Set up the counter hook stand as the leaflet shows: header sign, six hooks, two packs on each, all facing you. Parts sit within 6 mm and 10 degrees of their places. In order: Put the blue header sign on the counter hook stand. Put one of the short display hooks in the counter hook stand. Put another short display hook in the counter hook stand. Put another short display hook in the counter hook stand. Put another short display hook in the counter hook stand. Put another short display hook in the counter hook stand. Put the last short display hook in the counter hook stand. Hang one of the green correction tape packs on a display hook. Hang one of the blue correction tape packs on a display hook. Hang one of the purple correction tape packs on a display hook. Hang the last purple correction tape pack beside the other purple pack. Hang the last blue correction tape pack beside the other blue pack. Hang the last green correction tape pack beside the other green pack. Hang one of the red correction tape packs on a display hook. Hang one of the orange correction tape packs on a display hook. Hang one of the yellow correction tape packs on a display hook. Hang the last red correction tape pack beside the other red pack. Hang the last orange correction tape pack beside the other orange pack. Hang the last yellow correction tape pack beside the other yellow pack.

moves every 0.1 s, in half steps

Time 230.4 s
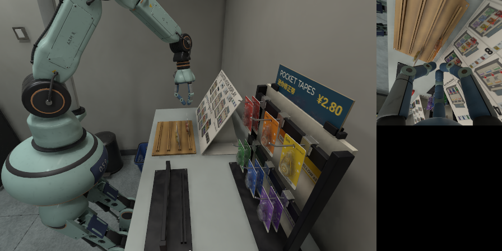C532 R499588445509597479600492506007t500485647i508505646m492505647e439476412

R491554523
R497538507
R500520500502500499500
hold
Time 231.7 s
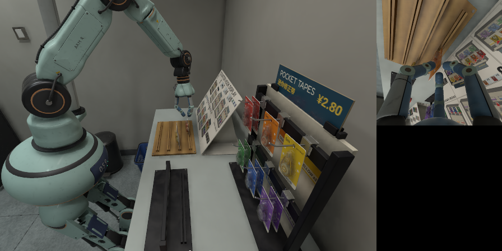C532 R498603445508598480600493507018t500483647i514508646m485509647e445483417

hold
hold
hold
Rt500505500i496498500m504497500
hold
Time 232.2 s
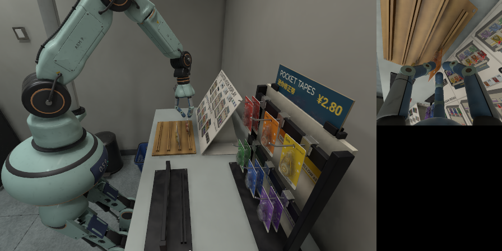C532 R499604445509598480600493507014t500485647i513508647m486508647e445483417

Rt500505500i496498500m504497500
Rt500505500i496497500m505497500
Rt500505500i496497500m505498500
Rt500505500i496497500m505498500
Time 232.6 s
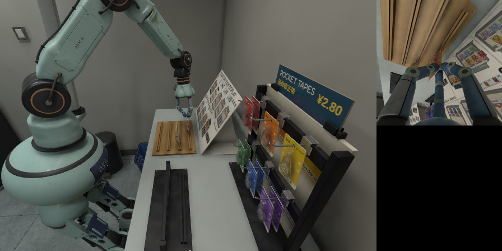C532 R499604445509598480600493507004t500490647i509505647m491505647e445483417

Rt500500499i499500500m506497500
Rt500504498i495497497m505496497
Rt500510494i489493492m511492492
Rt500516491i483489487m517489486
R500494500t500516491i482489487m517489486
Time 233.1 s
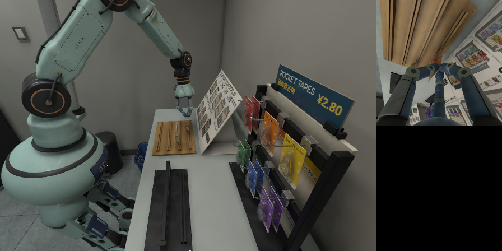C532 R499604445509598480600493507000t500491646i506504645m495504646e445483417

R500482500m516490488
R498464501i483490489
R497444499m516489488
R499422498
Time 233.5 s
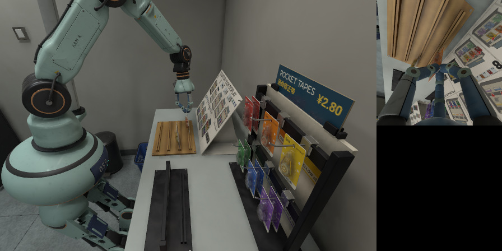C532 R498596445509598480599492507000t500492646i506504645m495504646e442479415

R500404500
R499396498
R501400494
R506416475
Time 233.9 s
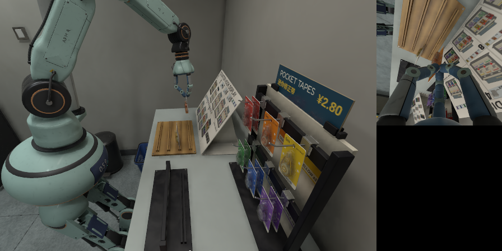C532 R498577444509598481599492507000t500492646i506504645m495504646e434472409

R514444444499500503500
R518466416498502504500
R523478401
R524482392499500503500
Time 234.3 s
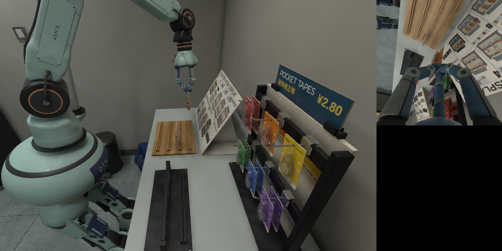C532 R502565428507598480600494506000t500492646i506504645m495504646e430467400

R523482391499500503500
R524482392
R523484394497502502500
R523484391
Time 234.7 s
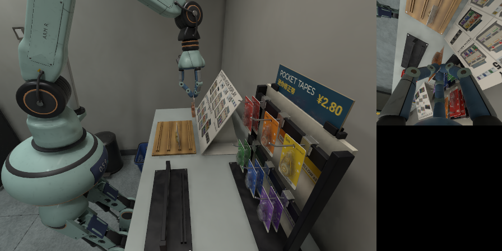C532 R506562404505598480600496506000t500492646i506504645m495504646e429465391

R524482392497500502500
R524482392498500504500
R524484392
R524484392
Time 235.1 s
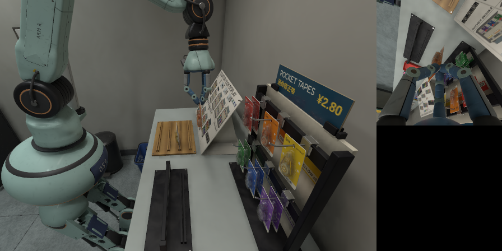C532 R511558380503598480600498505000t500492646i506504645m495504646e429465385

R523484394497500502500
R526484394
R529484396498502501500
R543486414498502501500
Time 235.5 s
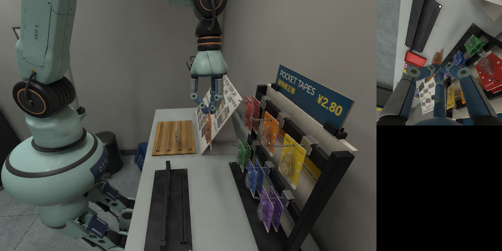C532 R516554357502598480600499505000t500492646i506504645m495504646e434467379

R558490442
R563496472
R551500491
R532502501
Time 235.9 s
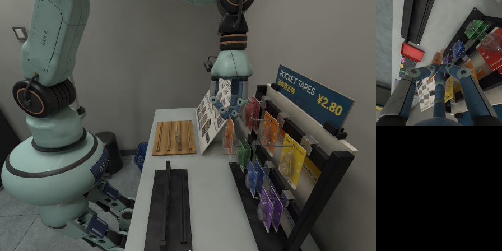C532 R528553349501598479600500505000t500492646i506504645m495504646e444474376

hold
hold
R500498500
hold
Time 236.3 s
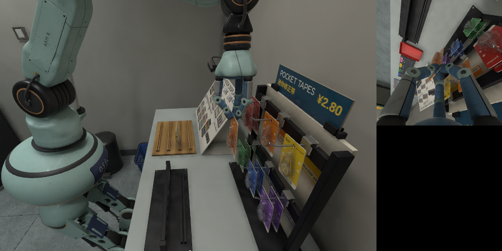C532 R530553349501598479600500505000t500492646i506504645m495504646e446475376

hold
R513496501499500503500
R525490503499500506500
R536490505500500507500
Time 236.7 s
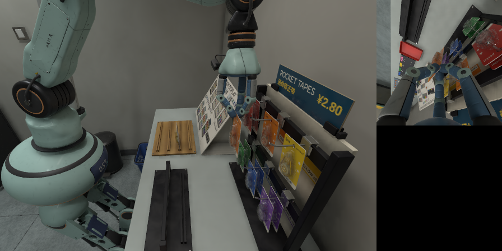C532 R532552349500598479600501505000t500492646i506504645m495504646e449477375

R539490506500500507500
R532498506
R521506503
R517508501
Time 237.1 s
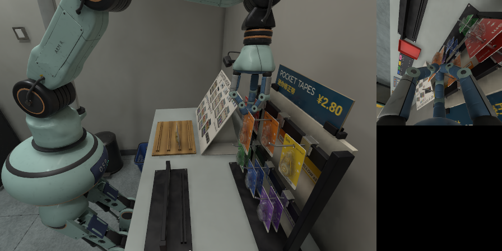C532 R539551350496598479600505505000t500492646i506504645m495504646e457484375

R516508499501498497500
R517510501500498496500
R515508502500500493500
R515506502502500492500
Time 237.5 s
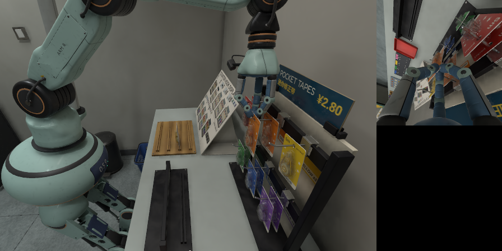C532 R543553350499598479600502505000t500492646i506504645m495504646e459486375

R514504500501500490500
R514502500500502488500
R513502501501502487500
R513502501503500489500
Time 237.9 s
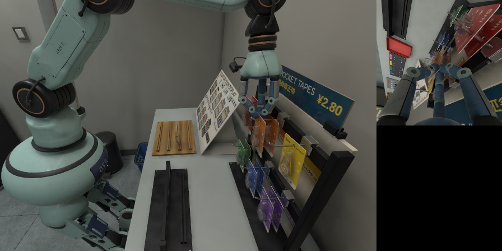C532 R547553351507598479600494504000t500492646i506504645m495504646e457485375

R510502501501500490500
R507500500
hold
hold
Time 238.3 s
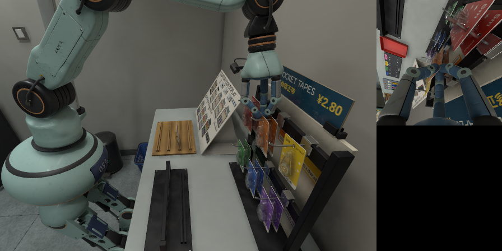C532 R548553351511597479599490504000t500492646i506504645m495504646e456484375

hold
hold
hold
Rt500495499i503501501m497501501
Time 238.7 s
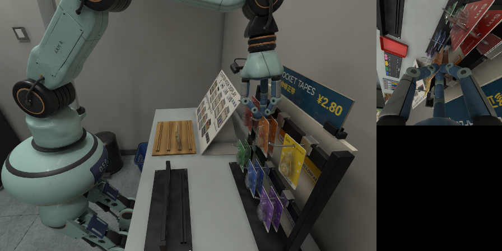C532 R548553351511597479599490504000t500492646i506504645m495504646e456484375

hold
Rt500495499
Rt500494499
Rt500497501m499500500
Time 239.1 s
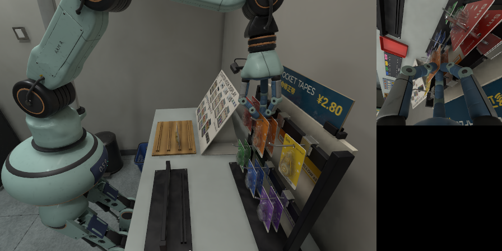C532 R548553351511597479599490504006t500486645i508505646m492505647e456484375

Rt500499501
hold
Rt500501501
hold
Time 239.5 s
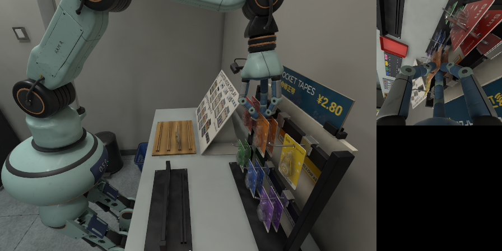C532 R548553351511597479599490504007t500485646i509505646m492505647e456484375

hold
hold
R500490504
R498478508
